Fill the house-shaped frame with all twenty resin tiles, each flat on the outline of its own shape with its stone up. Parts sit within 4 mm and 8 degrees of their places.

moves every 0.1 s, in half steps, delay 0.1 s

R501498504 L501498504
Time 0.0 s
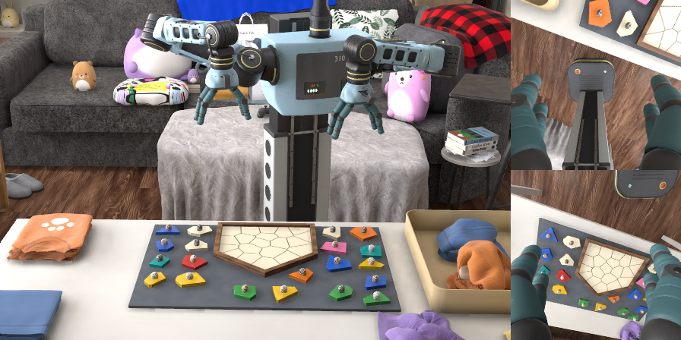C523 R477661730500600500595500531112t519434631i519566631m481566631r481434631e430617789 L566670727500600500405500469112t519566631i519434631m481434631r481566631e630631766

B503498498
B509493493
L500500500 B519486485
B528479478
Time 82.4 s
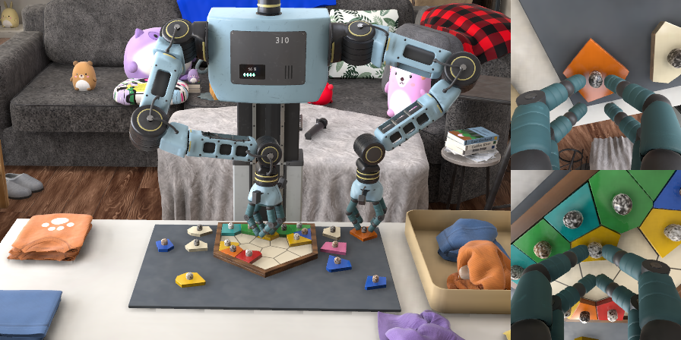C523 R505728691496600493582499443012t519486630i519514631m481506628r481493628e432656691 L574730706502600506405500531015t518514631i519483631m481483631r481517631e630628718

Rt500495500i500504500m500505500r500496500 Li500505500m500504500r500496500
R499496502r500497500 Lt500499500i500502500m500502500r500499500
R499478502i500503500 Lt500497498i500506497m500505498r500494497
R498458501i500502500m500504501r500497501 L499496502t500493497i500512495m500510496r500489495
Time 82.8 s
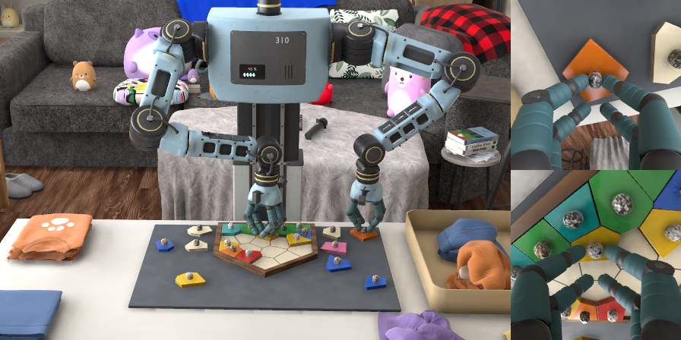C523 R505728691496600493582499443020t519481630i519517631m481511628r481489628e432656691 L574730705502600506405500531011t518513631i519485631m481487631r481512631e630628718

R494452500500498500500m500506501r500494501 L499476502t500490496i500515493m500513494r500485493
R487456498500496500500i500501500m500507502r500493502 L498454501r500489495
R474472495500490500500r500494502 L491438497500506500500t500490496i500515493m500509496
R462486492500486500500m500504502r500496502 L478436488500512500500
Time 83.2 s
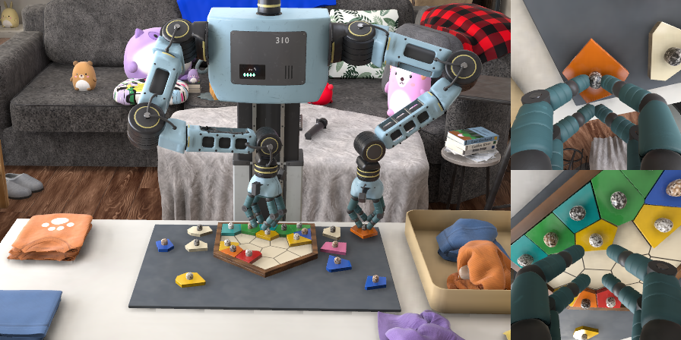C523 R504721691496600493583499444023t519480630i519519631m481516629r481485629e431654690 L574727705502600506405500531009t518512630i519487630m481493628r481505628e631626720

R446496487500478500500 L457446473500524500500
R434500482500474500500 L435462457499536498500i500515494e468512420
R423500479501470502500m500501500r500499500 L410478437499550498500
R418500476501468502500 L391490421499560498500
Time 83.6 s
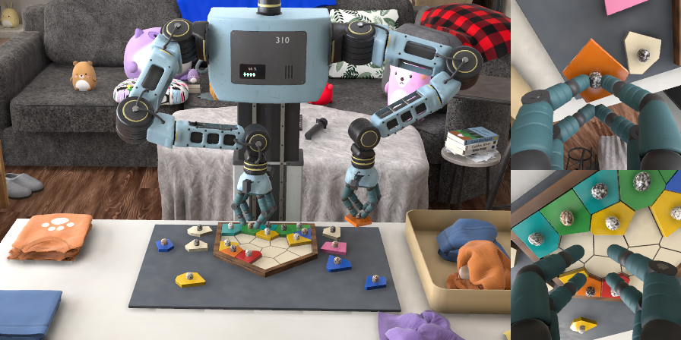C523 R496719689497600493588499453023t519480630i519520631m481519631r481481631e423650690 L568717702503600506409500542008t518512630i519487630m481493628r481505628e630625717

R416500477502466501500e428454517 L376496413500568500500
R417500479502466499500e429452521 L369498409500572500500
R417498479500466500500 L367498408499572502500
R417498481500466500500 L366496406499572502500
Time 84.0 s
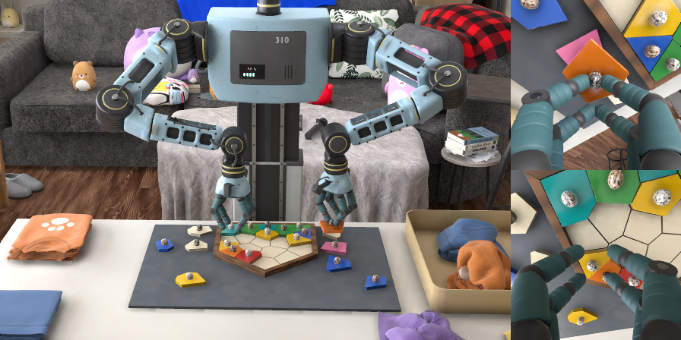C523 R483719684498600493596500471023t519480630i519520631m481520631r481480631e411643693 L549717687506600505431501573009t518512630i519487631m481493628r481505628e615630693

R419498480501466502500 L366496406499572502500
R423500481501468502500 L369498409499570502500
R435502484501472502500 L382506418499564502500
R446504487501478502500 L401516431497554503500
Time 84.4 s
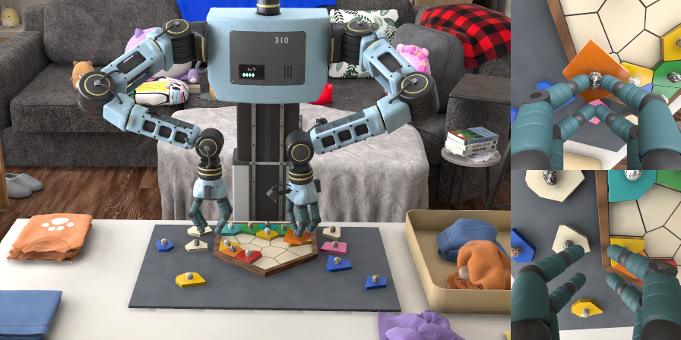C523 R469719681500600493600500491023t519480630i519520631m481520631r481480631e400636699 L527716671507600502467500594009t518512630i519487631m481493628r481505628e593632678

R462512490501484502500 L429524450497538503500
R476518495 L455526467497526503500
R487516500498494501500 L478518481
L493510492498506501500
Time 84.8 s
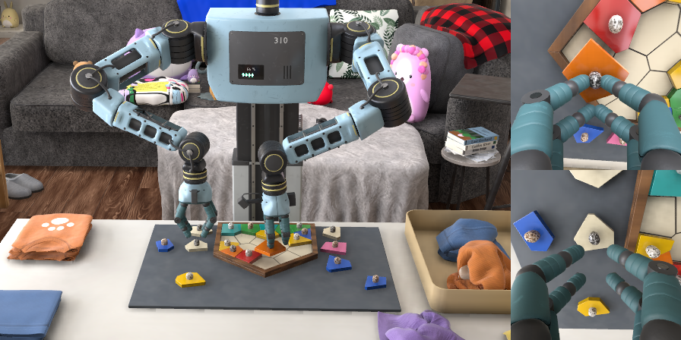C523 R461721679500600493600500502023t519480630i519520631m481520631r481480631e396633703 L512720661507600500492500600009t518512630i519487631m481493628r481505628e577634674

R501502502 L501504498
hold
hold
hold
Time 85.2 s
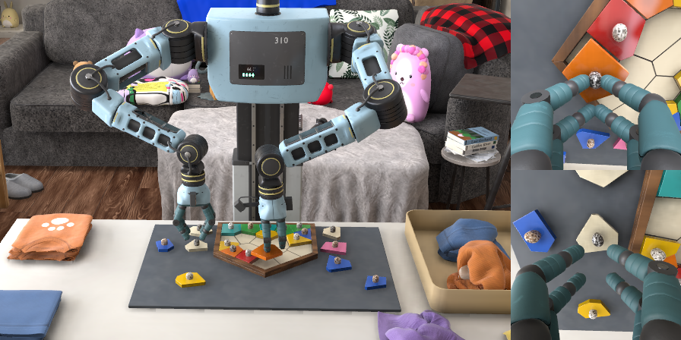C523 R460722678500600493600500503023t519480630i519520631m481520631r481480631e395633704 L511721660507600499495501600009t518512630i519487631m481493628r481505628e576635674

hold
hold
R505498503 L505498503
hold
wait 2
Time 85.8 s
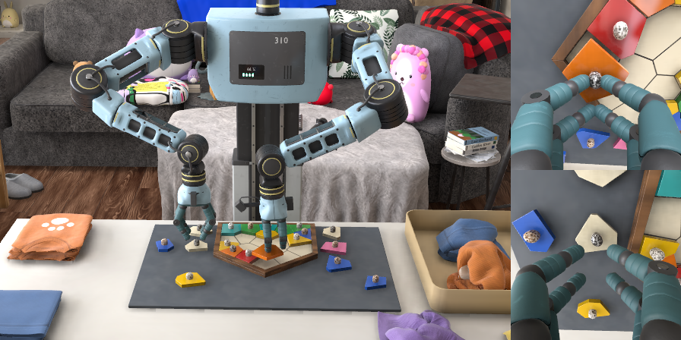C523 R461722678500600493600500503023t519480630i519520631m481520631r481480631e395634704 L511721660507600499495501600009t518512630i519487631m481493628r481505628e576635674

R502500501 L502500501
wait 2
R502512501 L501512502500498500500
R502526501502500499500 L498526501500496500500
R502534501 L498534501
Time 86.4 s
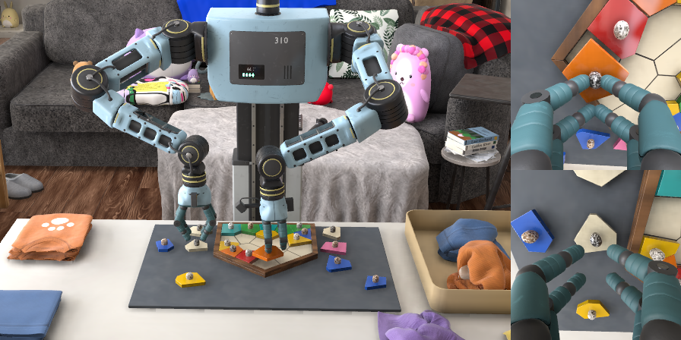C523 R461723678500600493600500503023t519480630i519520631m481520631r481480631e396634703 L511722660507600499494501600009t518512630i519487631m481493628r481505628e576635674

R502532499 L500532500500496500500
R501524502 L498524499
R501516502 L495514497
L495506497
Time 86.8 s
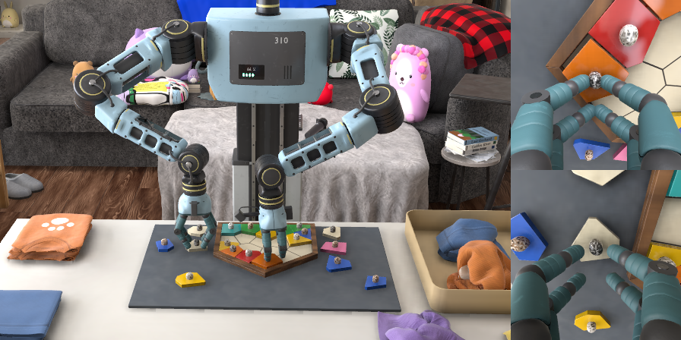C523 R461729678500600494600500503023t519480630i519520631m481520631r481480631e397636703 L511727659507600500492501600009t518512630i519487631m481493628r481505628e574638675

hold
hold
hold
R502502501t500504500i500496500m500495500r500505500 Lt500495498i500508497m500504498r500496498
Lt501500500i500499500m500499500r500499500
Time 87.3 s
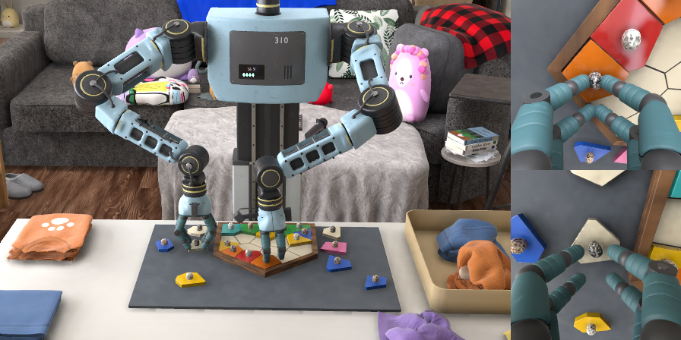C523 R461729678500600494600500503023t519480630i519520631m481520631r481480631e398637703 L510728659507600500492501600009t518512630i519487631m481493628r481505628e573638675

R501502502i500496500m500495500 Lt500502500i500498500m500498500r500502500
Rt500504500i500496500m500495500r500505500 Lt500504500i500496500m500496500r500504500
Ri500496500m500495500r500505500 Lt500506500i500494500m500493501r500509501
Rt500504500i500496500 L501496502t500507500i500493500m500492502r500510502
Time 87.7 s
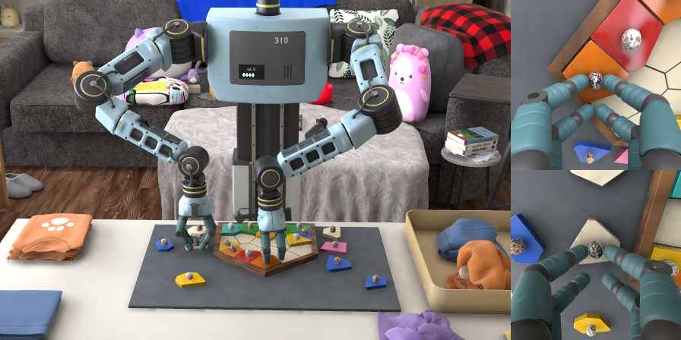C523 R461730678500600494600500503013t519485631i519515631m481514631r481486631e398637703 L510728659507600500492501600014t519515630i519484631m481490628r481508628e573638675

Rt500501500i500497499m500497499r500502499 L501478502t500506500i500493500m500492502r500509502
R502496501t500504498i500491496m500492496r500507496 L502458501t500503501i500498501r500507502
R502478501t500508496i500486494m500487494r500512494 L510450505t500500501i500501500m500496501
R502456501498502501500t500509496i500485494m500487494r500512494 L522454510500498500500r500503501
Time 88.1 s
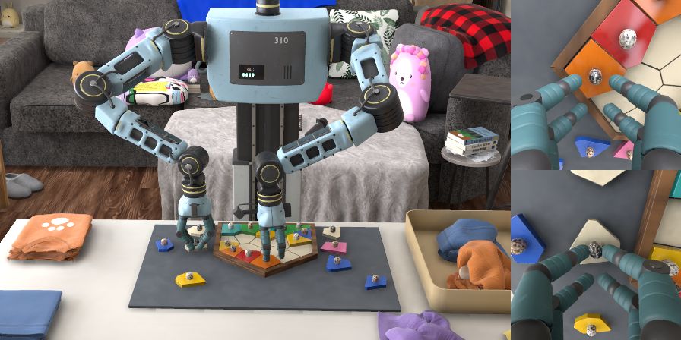C523 R461730678500600494600500503010t519486630i519513630m481508629r481492629e398637703 L510724659507600500492501600027t519521631i519478631m481482630r481518630e574637675

R507438504500510500500t500509497r500510496e491474498 L542470523500496500500t500499500
R517434508500524500500t500509497 L562484534500492500500i500501500
R531446514500546500500 L584494544502490499500
R547462519500570500500 L601498552502488499500
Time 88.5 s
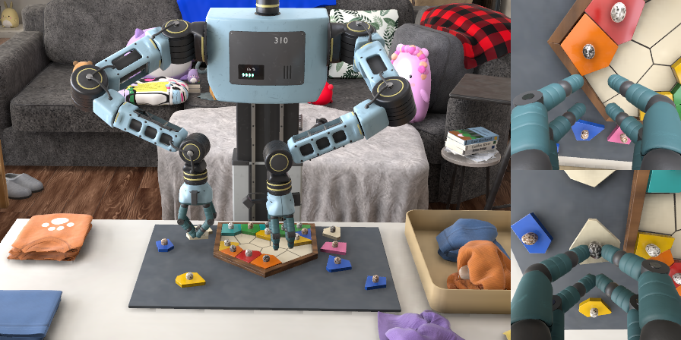C523 R462720679500600493600500495009t519487630i519513630m481505628r481494628e396634703 L517719663506600499490501599024t519520631i519480631m481481631r481519631e581633675

R561480524500590500500 L608500556502486499500
R569492530500602500500 L611500557502486499500
R573498535500608500500e556550471 L611500559502486499500
R574500539499610498500 L609500558502486499500
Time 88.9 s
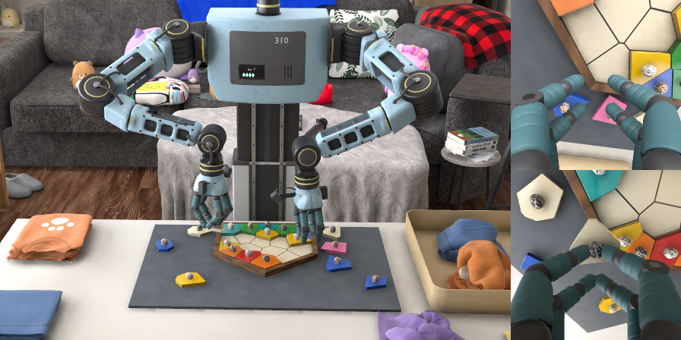C523 R472717683496600494584500446009t519487630i519513630m481506628r481494628e401638699 L535719671506600500482501598024t519520631i519480631m481481631r481520631e598631680

R571506537499606498500 L599502554502488499500
R568514534499596498500 L585506548501490498500
R554522528499574498500 L563512536501492498500
R537526520499552498500 L543520525
